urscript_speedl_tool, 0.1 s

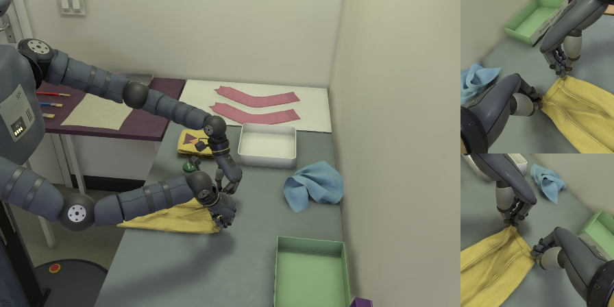R -37 985 978, -27 95 17, 92 21 33, 0, tips 14 45 123, 23 52 126, 3 50 125, -12 51 121, -27 53 109. L -23 984 1079, -31 95 -11, -82 -21 53, 0, tips 14 -42 124, 21 -51 126, 4 -47 125, -12 -47 121, -28 -49 110. Base. Camera 1042, 1 60 80, 100 -1 0

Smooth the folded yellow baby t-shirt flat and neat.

speedl(in_tool([0.000, 0.000, 0.000, 0.00, 0.00, 0.00]), a=5) # right
rq_move(255) # right
set_thumb([0.000, 0.000, 0.000]) # right
set_index([0.000, 0.000, 0.000]) # right
set_middle([0.000, 0.000, 0.000]) # right
set_ring([0.000, 0.000, 0.000]) # right
set_little([0.000, 0.000, 0.000]) # right
speedl(in_tool([-0.008, -0.017, 0.022, 0.04, -0.02, 0.00]), a=5) # left
rq_move(254) # left
set_thumb([0.000, 0.000, 0.000]) # left
set_index([0.000, 0.000, 0.000]) # left
set_middle([0.000, 0.000, 0.000]) # left
set_ring([0.000, 0.000, 0.000]) # left
set_little([0.000, 0.000, 0.000]) # left
set_base([0.000, 0.000, 0.00])
